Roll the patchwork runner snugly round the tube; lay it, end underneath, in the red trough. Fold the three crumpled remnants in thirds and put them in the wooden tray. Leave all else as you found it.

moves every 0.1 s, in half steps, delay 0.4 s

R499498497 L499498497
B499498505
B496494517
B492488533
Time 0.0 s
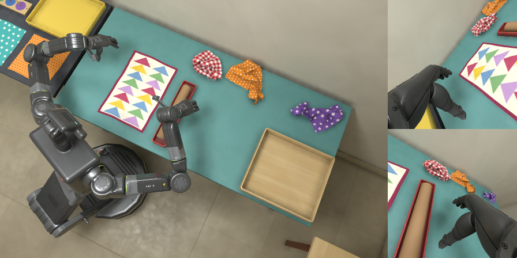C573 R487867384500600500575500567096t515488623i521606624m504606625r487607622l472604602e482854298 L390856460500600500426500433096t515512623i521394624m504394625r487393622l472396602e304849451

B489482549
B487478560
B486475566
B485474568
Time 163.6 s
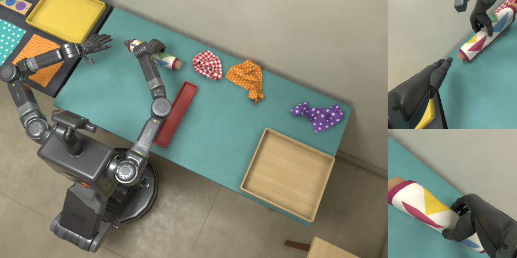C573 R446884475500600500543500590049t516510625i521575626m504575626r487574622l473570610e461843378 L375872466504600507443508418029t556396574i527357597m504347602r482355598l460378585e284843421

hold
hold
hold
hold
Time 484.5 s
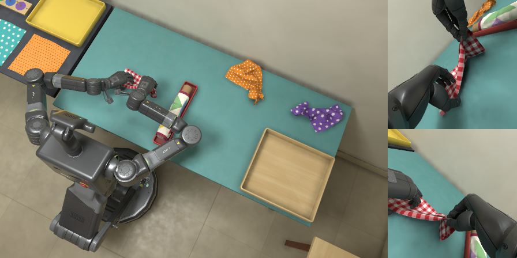C573 R439879424507597523529475593000t515537626i520551626m504551626r487547622l472549609e495850347 L409899434522596517423528443041t515481624i521425625m504425625r487424622l472422609e300865425

L516496509506494494500
L514498517504496497500
L513498518504496497500
L508496518
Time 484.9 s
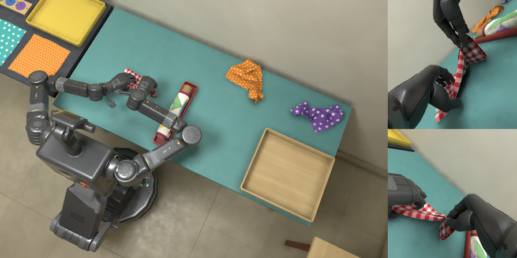C573 R439879424507597523529475593000t515537626i520551626m504551626r487547622l472549609e495850347 L413898432531592526430540441045t515483624i521423625m504423625r487423622l472421609e303869424

L502498517502498496500
L491498516
L482498513t500499500r500502500l500502500
L478496511i500501500m500501500r500501500l500501500
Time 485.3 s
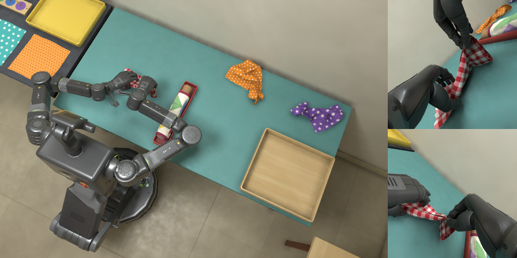C573 R439879424507597523529475593000t515537626i520551626m504551626r487547622l472549609e495850347 L416897436532590529433543440045t515484624i521423625m504423625r487423622l472421609e306871424

L476498510i499500500m500501500r500501500l500501500
L476498510t500495500i500502500r500505500l501505500
L476498510t500499500i500501500m500501500r501500500l501500500e475486496
L477498508r500499500l500499500
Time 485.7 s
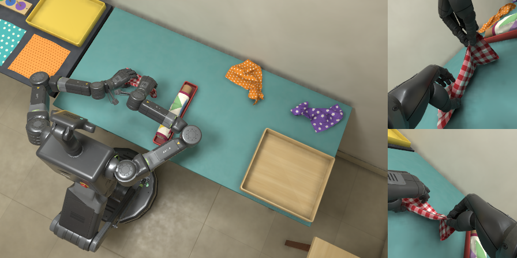C573 R439879424507597523529475593000t515537626i520551626m504551626r487547622l472549609e495850347 L414897439533590530434544440045t515483624i521423625m504423625r487423622l472421609e304871423

L480498507
L486500506
L490498506
L495498502
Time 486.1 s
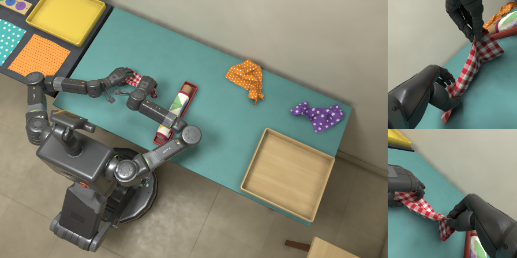C573 R439879424507597523529475593000t515537626i520551626m504551626r487547622l472549609e495850347 L409897441533590530434544440041t515481624i521425625m504424625r488425622l473423610e299870422

hold
hold
hold
L502500501494500506500t500499500r500504500l500504500
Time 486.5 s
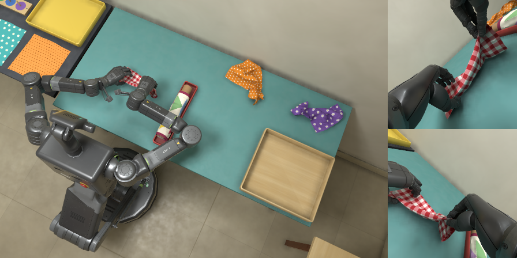C573 R439879424507597523529476593000t515537626i520551626m504551626r487547622l472549609e495850347 L407897443533590530434544440042t515482624i521425625m504425625r487424622l472422609e295868421

L504502502489500512500t501494500i500503500m500502500r500506500l500506500
L504502502488500514500t500496500i500504500m500504500r500503500l500503500
L502502501488500514500t500497500i500502500m500501500r500503500l500503500
L501502503488500514500i500501500m500502500
L504502502487500516500t500497500i500504500m500505500r500504500l500504500
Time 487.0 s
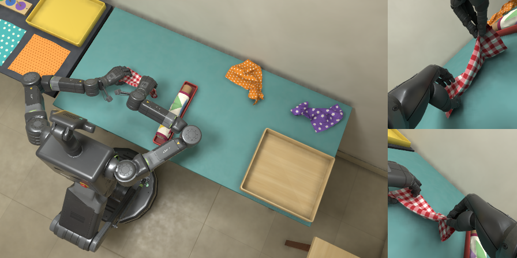C573 R439879424507597523529475593000t515537626i520551626m504551626r487547622l472549609e495850347 L407898443532590529433543439042t515482624i521425625m504425625r487425622l472423609e296868422

L504502502488500514500t500496500m500505500r500504500
L502502501491500513500t500494500i500506500m500506500r500505500l500505500
L498502499493500510500t500491500m500505500r500505500l500506500
L497500494t500497500i500505500m500505500r500505500l501506500
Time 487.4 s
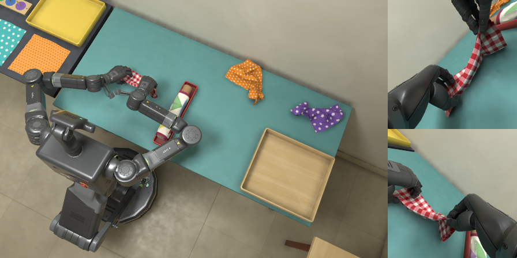C573 R439879424507597523529475593000t515537626i520551626m504551626r487547622l472549609e495850347 L407899443523595521430531436035t515477624i521428625m504427625r487430622l472428610e299864424

L494500494496500503500t500497500i500505500m500505500r500505500l501506500
L494498494498500504500t500497500i500505500m500505500r500505500l500506500
L496498498i500505500m500505500r500505500l500506500
Lt500496500i500505500m500505500r500505500l500506500
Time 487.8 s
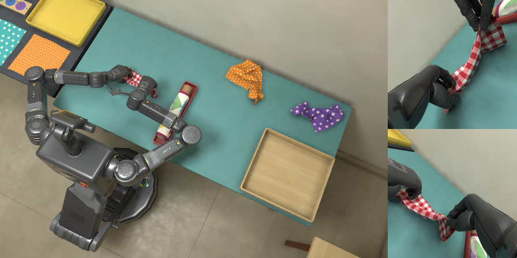C573 R439879424507597523529475593000t515537626i520551626m504551626r487547622l472549609e495850347 L407900444515598514427520434021t515471624i521434625m504434625r487436622l472434610e303862426

Lt500496500i500505500m500505500r500505500l500506500
Lt500496500i500505500m500505500r500506500l500506500
Lt500496500i500505500m500505500r500506500l500506499
Lt500496500i500506500m500505500r500506500
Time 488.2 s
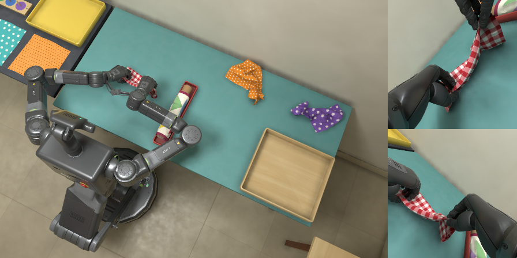C573 R439879424507597523529475593000t515537626i520551626m504551626r487547622l472549609e495850347 L406900443513598512427517434011t515467624i521440625m504441625r487442622l472442610e303861426

Lt500495500i500506499m500505500
Lt499495500i500507498m500505500
Lt500493499
Lt500491497m500503498
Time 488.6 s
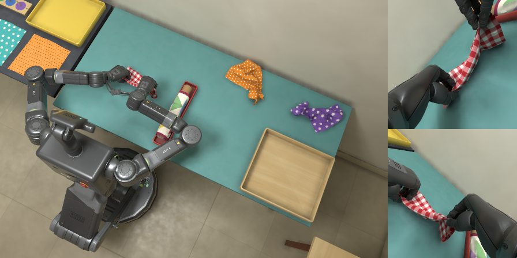C573 R439879424507597523529475593000t515537626i520551626m504551626r487547622l472549609e495850347 L406900443512598512427517434001t515462624i521446626m504447626r487449622l472449609e303861426

Lt501485495i499509497m500504497
Lt501481493i498512496m501506497
Lm501506497
hold
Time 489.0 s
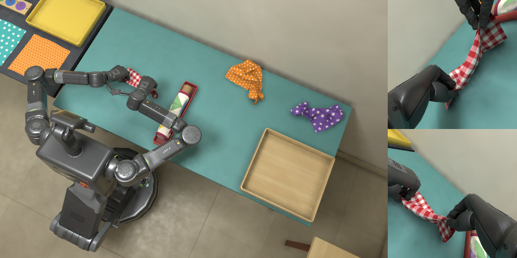C573 R439879424507597523529475593000t515537626i520551626m504551626r487547622l472549609e495850347 L406900443512598512427517434000t515462626i522448626m504451627r487453622l472451609e303861426

hold
R502496496 L498492499
R503494495503498499500 L498484499501500498500
R506492494 L496476500503500495500e490484502
R506490494503498499500 L496470500506498494500e490486502
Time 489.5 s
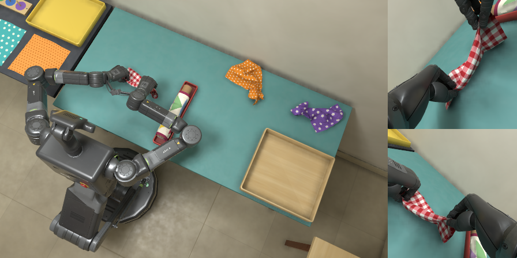C573 R439879424507597523529475593000t515537626i520551626m504551626r487547622l472549609e495850347 L406900443512598512427517434000t515461625i521448626m504451626r487453622l472451609e303861426

R506488492504498500500 L494466499506498494500
R506488492505498498500 L496466500505498496500
R508488493505500498500t502520493 L493464501505500496500
R507488495504500497500 L493464501505500496500
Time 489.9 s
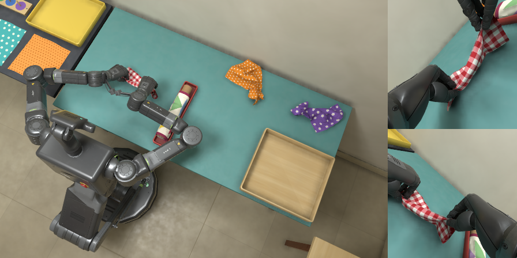C573 R440878423508597525528474593000t515537626i520551626m504551626r487547622l472549609e495850346 L406897443514598513427519434000t515461625i521448626m504451626r487453622l472451609e302860426

R506484497505498498500 L493460501504498493500
R504480497 L493460501506498494500
R503476499505496498500 L492456502506496494500
R502474501507496499500 L492452502507494495500
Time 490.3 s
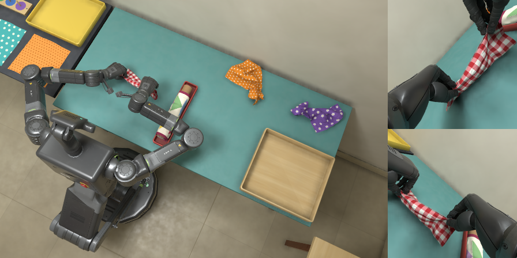C573 R441876422508596528527471592000t515538626i520551626m504551626r487547622l472549609e497850344 L405890444518597517429524434000t515461625i521448626m504451626r487453622l472451609e300858426

R501470503508496498500 L492448502506492492500
R500468504508496498500e504482497 L490446502508492493500
R499466506508496498500 L490446502507492495500e496476503
R501466507508496498500 L490444502507492495500e498474504
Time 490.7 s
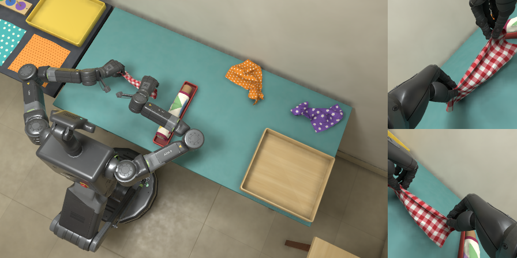C573 R442873423508595531524468591000t515538626i520551626m504551626r487547622l472549609e498849342 L404883444521596520431529434000t515461625i521448626m504451626r487453622l472451609e298856426

R501464507507494499500 L492444502506492494500e501476503
R502466505507494499500 L490446502506492492500e499482502
R502468505505496498500 L493450501506494494500
R502472505506498497500 L493456501507494495500
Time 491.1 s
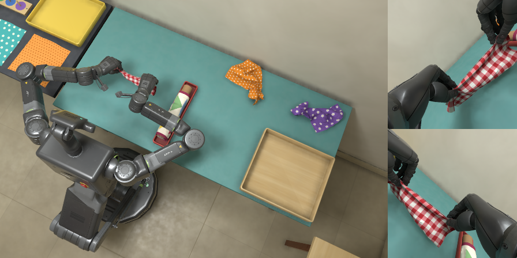C573 R442867424509593536521463590000t515538626i520551626m504551626r487547622l472549609e498846342 L402872445524593526436536432000t515461625i521448626m504451626r487453622l472451609e298852427

R500476504505498498500 L493464501
R502484501 L495474502504496497500
R503490499 L496486500
R503496499501500498500
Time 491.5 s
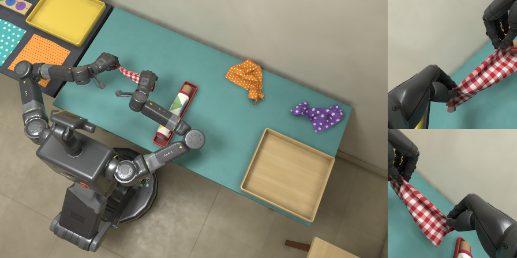C573 R442861426508591541518459589000t515538626i520551626m504551626r487547622l472549609e499844341 L401862446527591531441541430000t515461625i521448626m504451626r487453622l472451609e297848427

hold
hold
hold
hold
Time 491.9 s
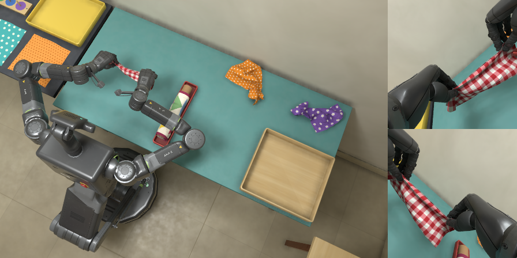C573 R441858427508590543517457589000t515538626i520551626m504551626r487547622l472549609e499843342 L400858446527590534443543430000t515461625i521448626m504451626r487453622l472451609e298847427

R514496494 L511494497
R527492492 L523490494
R542486489 L540486490
R553484485 L550484488
R560482485 L556482485
R560482485 L558480486e566484513
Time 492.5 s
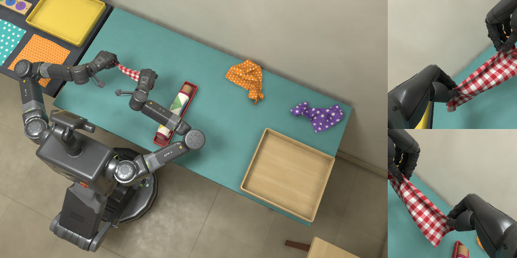C573 R443857427508590543517456588000t515538626i520551626m504551626r487547622l472549609e499843341 L402858446528590534444544430000t515461625i521448626m504451626r487453622l472451609e299846428

R560480485 L558480486e565482510
R560480485 L557480487e562484506
R559480486 L557480487e562486504
R558480486 L555480486e563486502
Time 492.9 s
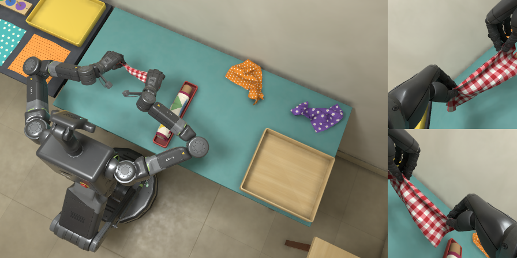C573 R452855424508590543517456588000t515538626i520551626m504551626r487547622l472549609e502842333 L412855444527590534443543430000t515461625i521448626m504451626r487453622l472451609e309845431

R555482486500502500500 L551484486e556488501
R547484489 L544486490
R536486492 L533488493
R524490493 L522490493
